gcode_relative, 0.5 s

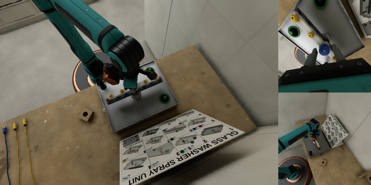R 473 240 166, 0 0 -100, 93 -36 0, 50. Camera 725 220 712, -36 6 -93, 29 95 -6

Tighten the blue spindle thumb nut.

G91 G1 X-0.6 Y0.0 Z48.0
